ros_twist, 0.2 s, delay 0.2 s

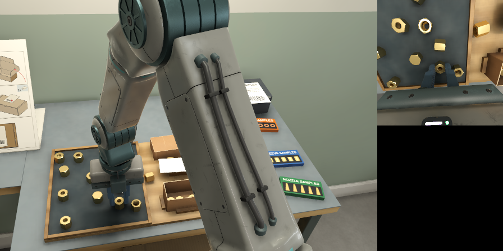R 475 149 839, 0 0 -100, -3 -100 0, 21. Base. Camera -36 171 1509, 72 -25 -65, -25 -96 9

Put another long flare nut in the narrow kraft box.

twist: {linear: {x: 0.001, y: -0.062, z: 0.120}, angular: {x: 0.00, y: 0.00, z: 0.00}}
gripper: {position: 0.012}
cmd_vel: {linear: {x: 0.000, y: 0.000}, angular: {z: 0.00}}
